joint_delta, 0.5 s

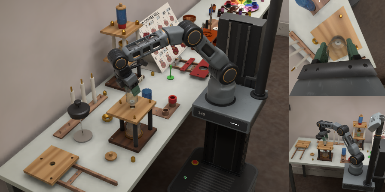R joints 35 34 70 -5 96 -14, 440 -290 1106, -32 13 -94, 36 93 0, 52. Torso joints 524. Base. Camera 1568 478 2006, -70 -44 -57, -51 86 -3

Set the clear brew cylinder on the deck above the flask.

R501500511499489498496 B500500500
